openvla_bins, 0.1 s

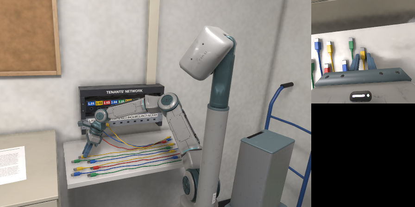R -365 260 1253, -45 89 11, -36 -29 89, 22. Base. Camera 660, 5 -95 -30

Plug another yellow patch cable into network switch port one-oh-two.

128 130 128 128 128 128 50 128 128 128
